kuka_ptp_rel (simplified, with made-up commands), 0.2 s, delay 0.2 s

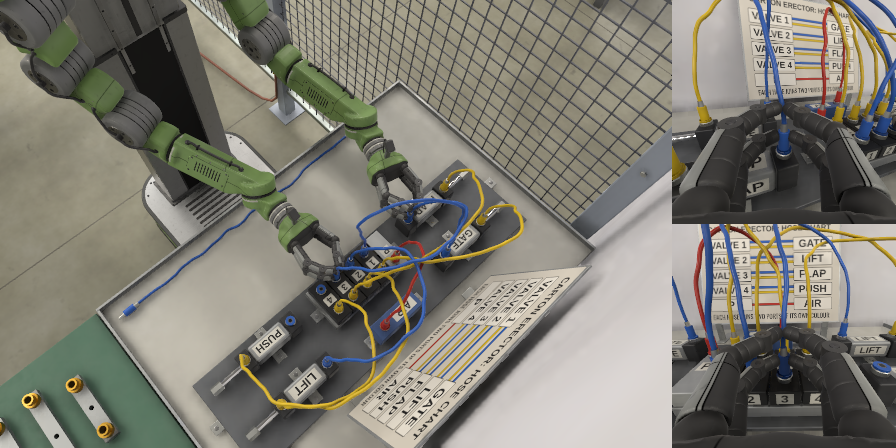R joints -24 -10 44 44 55 32 21, 687 -41 102, 100 0 1, 0 -100 0, 0, tips 18 -8 147, 18 6 147, -18 11 146, -18 -12 145. L joints 9 -5 27 62 113 -32 -8, 696 178 102, 95 -31 1, -31 -95 0, 0, tips 18 6 147, 18 -10 148, -18 -11 146, -18 12 146. Torso joints 747. Base. Camera 948 -294 1159, -29 28 -91, 67 74 1

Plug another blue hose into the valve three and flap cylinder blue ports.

R: PTP_REL {A1 0.46, A2 -2.72, A3 0.02, A4 3.40, A5 -2.03, A6 -2.21, A7 2.60}
R: GRIP(21.8)
R: SET_thumb({thumb_x 0.0, thumb_y -9.7, thumb_z 2.4})
R: SET_index({index_x 0.0, index_y 12.6, index_z 3.3})
R: SET_middle({middle_x 0.0, middle_y 10.5, middle_z 3.6})
R: SET_ring({ring_x 0.0, ring_y -10.0, ring_z 3.6})
L: PTP_REL {A1 1.17, A2 -2.47, A3 1.71, A4 1.39, A5 -1.63, A6 -1.99, A7 2.73}
L: GRIP(22.0)
L: SET_thumb({thumb_x 0.0, thumb_y 10.1, thumb_z 2.2})
L: SET_index({index_x 0.0, index_y -12.4, index_z 3.4})
L: SET_middle({middle_x 0.0, middle_y -10.9, middle_z 2.9})
L: SET_ring({ring_x 0.0, ring_y 10.5, ring_z 3.0})
